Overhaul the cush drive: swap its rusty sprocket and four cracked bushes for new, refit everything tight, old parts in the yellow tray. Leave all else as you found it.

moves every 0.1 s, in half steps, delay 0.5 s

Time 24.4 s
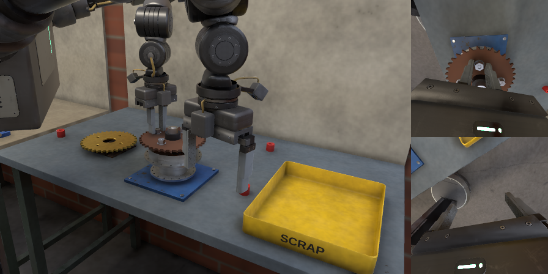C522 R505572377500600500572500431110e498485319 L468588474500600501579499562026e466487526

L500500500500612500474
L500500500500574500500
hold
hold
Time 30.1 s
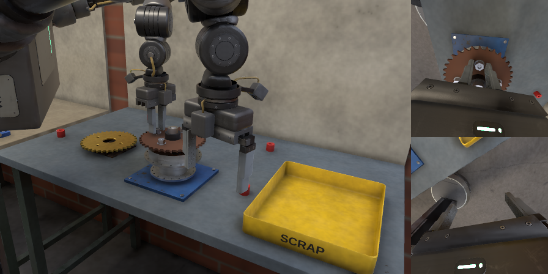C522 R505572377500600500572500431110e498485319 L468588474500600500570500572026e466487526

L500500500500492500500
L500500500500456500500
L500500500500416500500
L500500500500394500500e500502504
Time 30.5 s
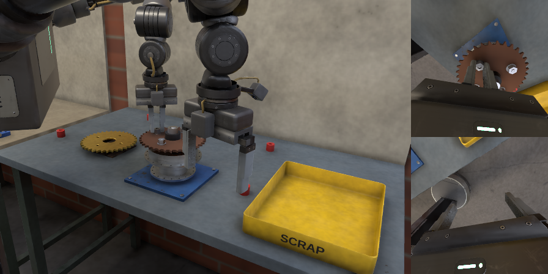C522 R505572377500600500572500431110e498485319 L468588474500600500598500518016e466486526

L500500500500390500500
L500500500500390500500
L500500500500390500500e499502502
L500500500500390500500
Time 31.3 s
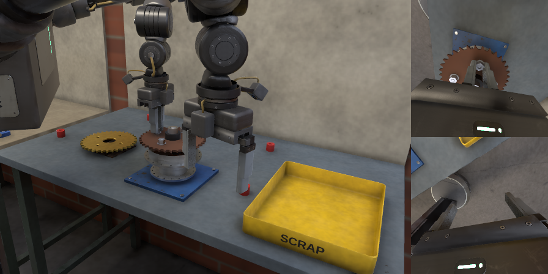C522 R505572377500600500572500431110e498485319 L468588474500600500539500592016e466488526

L500500500500390500500
L500500500500390500500e500498496
L499500502500390500500
L499500502500390500500
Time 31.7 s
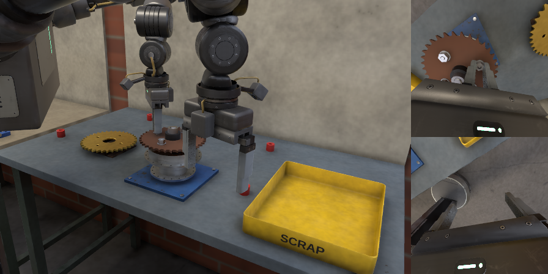C522 R505572377500600500572500431110e498485319 L468588474500600500461500592016e466488527

L499500502500390500500
L499500502500390500500
L499500502502390501500e502500496
L498500499502390501500
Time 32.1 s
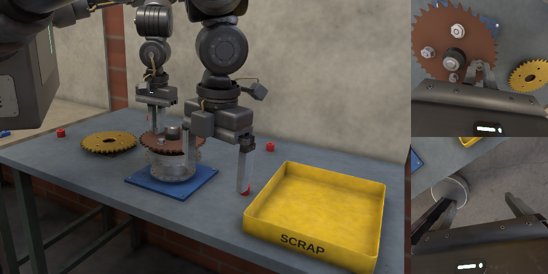C522 R505572377500600500572500431110e498485319 L468588474500600500407500536016e466489527

L498498499500398500500
L500496500500434500500
L500494500500474500500
hold
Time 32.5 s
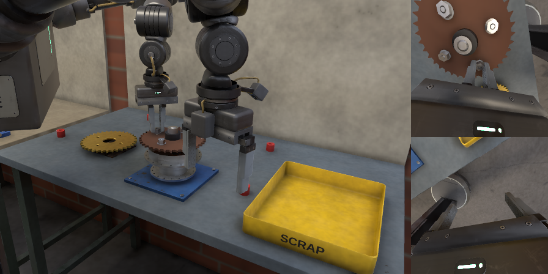C522 R505572377500600500572500431110e498485319 L468588474500600500409500459016e466490528

L498498499
hold
hold
R494502528500498500493e510478533 L500470500500508500500
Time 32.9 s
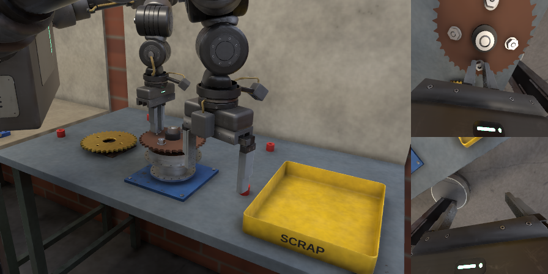C522 R505572377500600500572500431110e498485319 L468587474500600500447500415016e466490528

R489504559500496500481e521470566 L505442504500520500500
R484504591498492499500e535478599 L527442527500548500500
R479506613500490500477e536490616 L553462554499574502500
R477508626500490500500 L575482572499588502500e467484549
R480508625500490500488 L585496581500590500500e475492537
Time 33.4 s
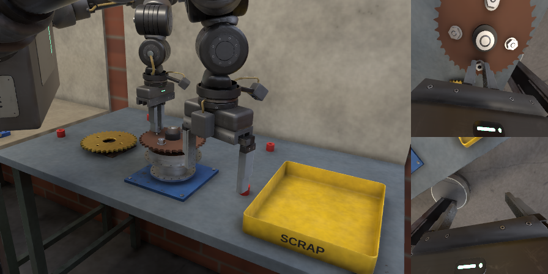C522 R505572377500600500572500431110e498485319 L468587474500600500447500415016e466490528

R478508624500490500500 L588500583501592498500e481496529
R477508621503490499488 L586500582501590498500e488498517
R475508620503490499500 L584504578501592498500e496498505
R478508619500492500488 L583512576501594498500e504502495
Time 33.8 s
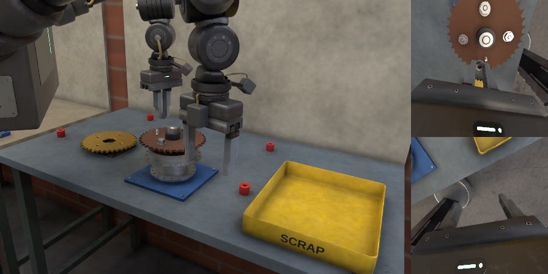C522 R502573394500600500576500434078e505481338 L473576479500600500423500437016e461482533

R479508622500492500500 L573534567501596498500e514516489
R481508618500490500492 L559558554501594498500e519538491
R481506603503490499500 L541586536499592497500e523568497
R484504585503494499496 L525606522499586497500e522582501
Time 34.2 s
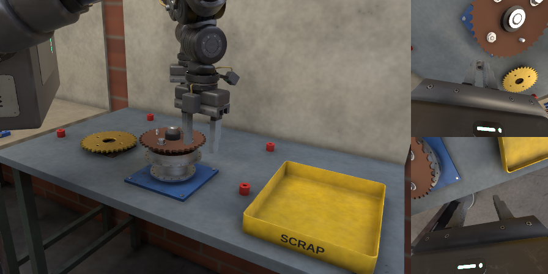C522 R498575420500600499580500440054e509480365 L491576496499600500400499496016e457481539

R489504561501496498500 L509618508501580498500e520594500
R493504541500496500500 L503618499501574498500e518592493
R497502523 L500602496501560498500
R498500510 L500582496501544498500
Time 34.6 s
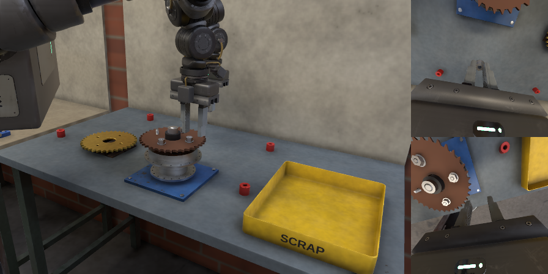C522 R494577445500600499584500445034e505483391 L507583510499600500420499560016e460484537

L500556496501524498500e506550496
L499534497e498542504
L498520499500502500500e497524501
L498512499500500500514
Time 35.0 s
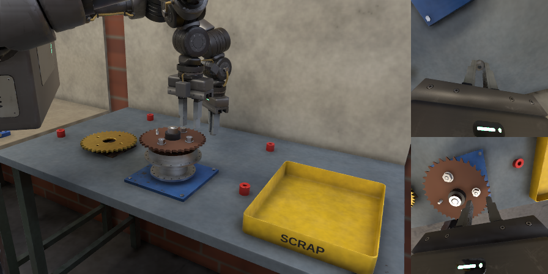C522 R492578459500600499586499449030e501484404 L510605513499600500465500594016e464502537

R500500500
hold
hold
hold
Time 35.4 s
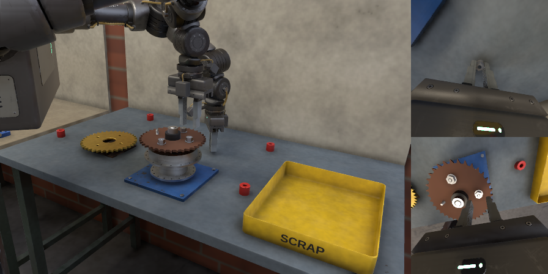C522 R492578460500600500586500449030e500484405 L510618512500600500486500599016e465513535

hold
R499522502500498500500 L500470500500512500500
R499542502500496500500 L500440500500528500500
R499548502500496500500 L501418503500558500500
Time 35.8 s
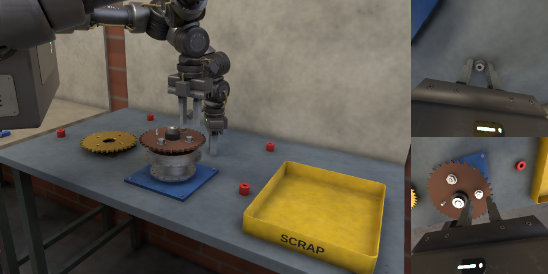C522 R492578461500600500586500449030e500484405 L510620512500600500486500599030e465514535

R500538500 L495414511500584500500e487436514
R500526500 L488408532500598500500e473438532
R498518499 L478406554500602500500e458434547
L472406573499602502500e448438554
L470410578499598502500e445442550
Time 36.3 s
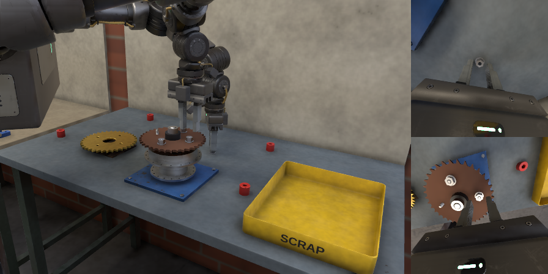C522 R492582461500600499587500450030e501487406 L510614512500600500495500600030e465509536

L474424569499584502500e451458542
R500500500500500500470 L481444553500564500500e463470530
L490470528500534500500e481482513
L498488510502512501500e495492502
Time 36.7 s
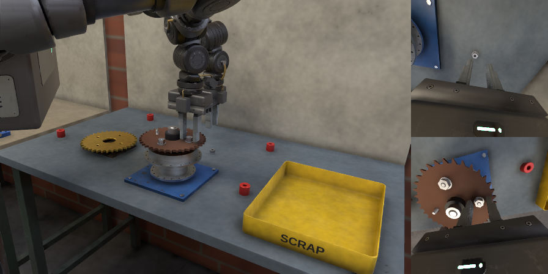C522 R492589461500600500587500451030e501492407 L508595518501600500557499582030e459495542

L500500500501502503500
hold
hold
hold
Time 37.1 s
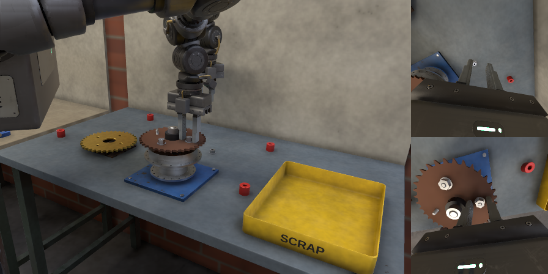C522 R491589461500600499587500451030e501492407 L503580533501600500594500535030e449486552

R500500500502454501500
R500500500502406501500e491476505
R500500500500384500500
R500500500500382500500
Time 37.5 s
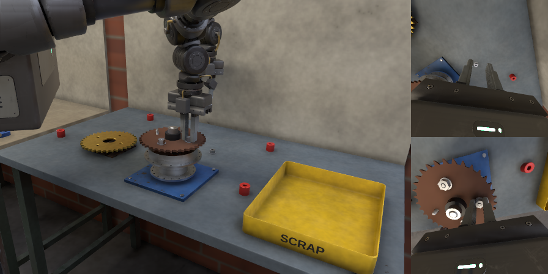C522 R492589461500600499587500451016e501492407 L503578534500600500596500530030e448485552

R500500500500384500500
R500500500500384500500e484470512
R500500500500384500500
R500500500500382500500e490484507
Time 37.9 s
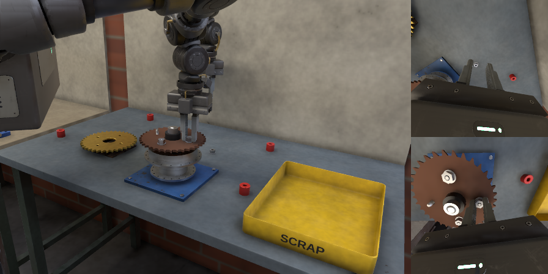C522 R492589461500600500598500481016e500490408 L502578534500600500595500530030e449485552

R500500500500384500500
R500500500500384500500e500500500
R500500500500384500500
R502500501500382500500e503506499
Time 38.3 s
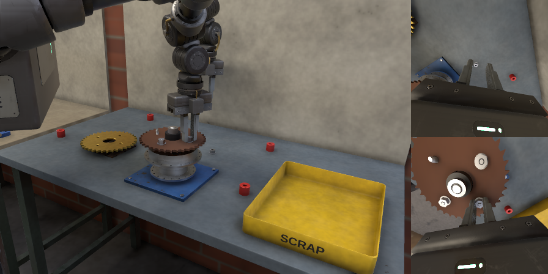C522 R491589461500600500580500560016e498485410 L502578534500600500595500530030e449485552

R502500501500382500500
R500500500500384500500e503504497
R500500500500382500500e503504499
R500500500500384500500e503504497
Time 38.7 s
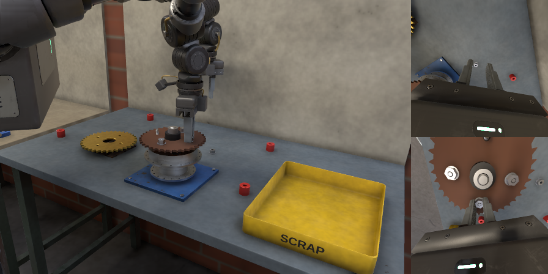C522 R491589461500600500508500600016e496482411 L502578534500600500595500530030e449485552

R500500500500384500500e503504499
R500500500500384500500
R499500502500384500500e499500502
R499500502500382500500
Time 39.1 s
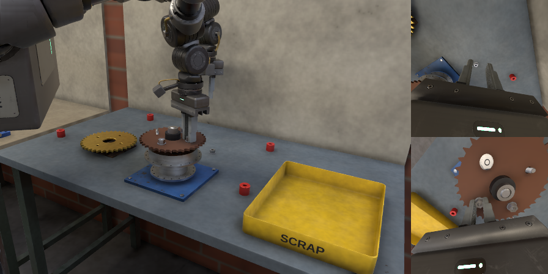C522 R491589461500600500431500572016e496482411 L502578534500600500595500530030e449485552

R499500502500384500500e503506497
R499500502500384500500
R500500500500382500500e501502498
R500500500500382500500
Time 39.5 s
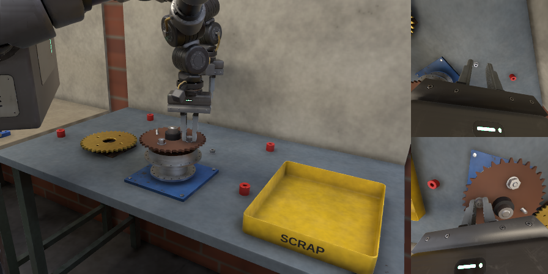C522 R492589461500600500400500497016e496482411 L503578534500600500595500530030e449485552

R498500499500384500500
R498500499500390500510
R498500499500428500500
hold
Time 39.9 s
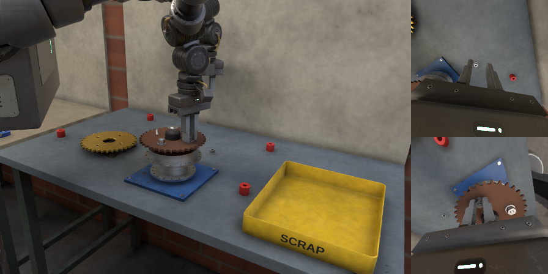C522 R492588461500600500436500423016e496482411 L503578534500600500595500530030e449485552

R500500500
R502500501500508500500
R500500500500548500500
R500500500500594500500
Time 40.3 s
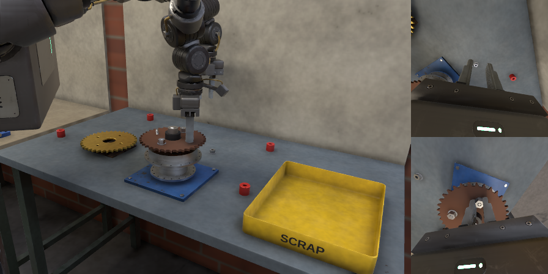C522 R492588461500600500513500401016e494479412 L502578534500600500595500530030e449485552

R500500500500616500500
R500500500500620500500
R500500500500620500500
R500500500500622500500
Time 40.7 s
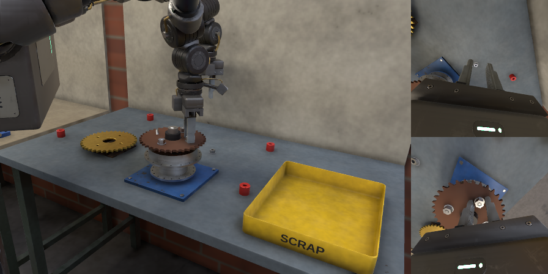C522 R492589461500600500523500403026e494479412 L502578534500600500595500530030e449485552

R500500500500622500500
R500500500500620500500
R500500500500622500500
R500500500500620500500
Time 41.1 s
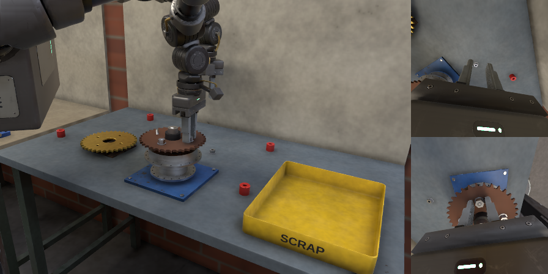C522 R492589461500600500451500413026e497484410 L503578534500600500595500530030e449485552

R501500498500620500500e506520496
R498500499500622500500
R498498499498622499500e498500504
R498500499500620500500
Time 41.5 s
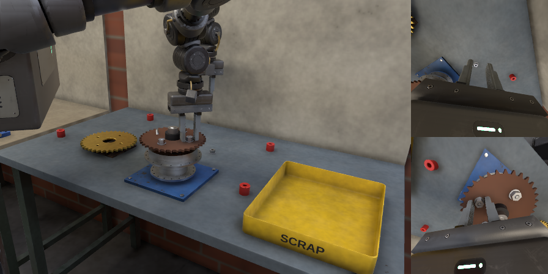C522 R492589461500600500402500482026e501490407 L502578534500600500595500530030e449485552

R500500500500620500500e500498500
R500502500500620500500e500500500
R500498500498622499500e496492505
R498500499500622500500
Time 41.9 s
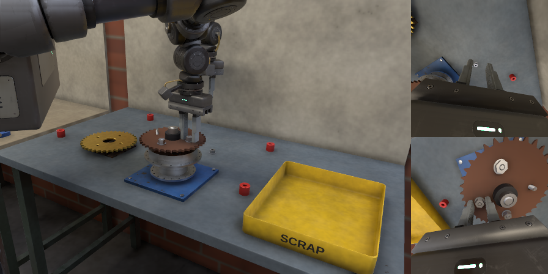C522 R492589461500600500423500564026e503495406 L503578534500600500595500530030e449485552

R500500500500622500500e500498500
R501500498500620500500e500498500
R500498500500620500500e496490505
R498500499500622500500
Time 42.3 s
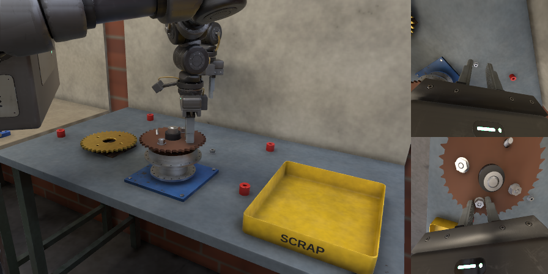C522 R492589461500600500499500600026e502495406 L503578534500600500595500530030e449485552

R500500500500622500500e500500500
R500500500500612500474e500498500
R500500500500572500500
R500500500500528500500
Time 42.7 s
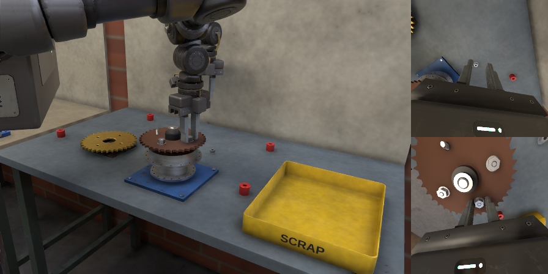C522 R492588461500600500576500565026e502495406 L503578534500600500595500530030e449485552

hold
hold
hold
hold
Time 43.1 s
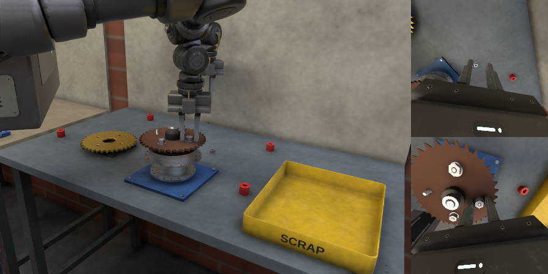C522 R492589461500600500599500485026e502495406 L503578534500600500595500530030e449485552

hold
R500498500500452500500
R500498500500404500500e490472507
R500498500500382500500
R500498500500382500500
R500498500500380500500
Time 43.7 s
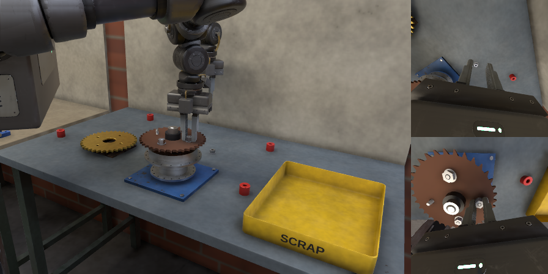C522 R492589461500600500596500473016e502496406 L502578534500600500595500530030e449485552

R500498500500380500500e484466512
R500498500500378500500
R500498500500380500500
R500498500500380500500
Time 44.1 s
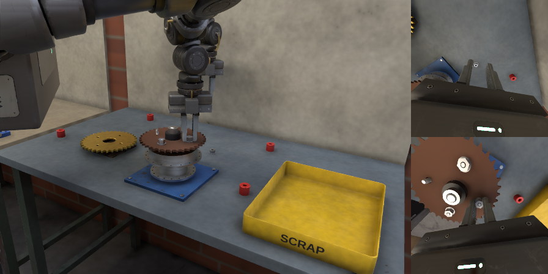C522 R492589461500600500596500527016e501492407 L502578534500600500595500530030e449485552

R500498500500380500500
R500498500500380500500e494490504
R500498500500380500500e500500500
R500498500500380500500e500500500
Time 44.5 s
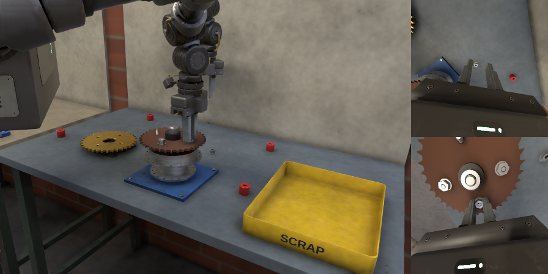C522 R492589461500600500541500591016e498486409 L502578534500600500595500530030e449485552

R500498500500380500500e500500500
R500498500500380500500e500500500
R500498500500380500500e501500498
R500498500500380500500e500498500
